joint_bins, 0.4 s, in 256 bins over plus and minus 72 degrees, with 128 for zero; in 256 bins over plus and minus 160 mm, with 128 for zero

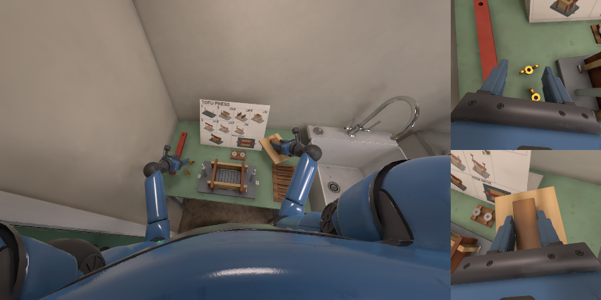R joints 34 0 110 36 -77 132, 526 -367 181, 71 20 -67, 27 -96 1, 40. L joints 9 -2 99 32 -64 132, 551 181 103, 60 -39 -70, -55 -84 0, 60. Torso joints 758. Base. Camera 99 -10 870, 53 -7 -85, -14 -99 0

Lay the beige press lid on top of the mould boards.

119 122 148 136 107 123 81 128 128 128 128 128 128 164 128 128 128 128
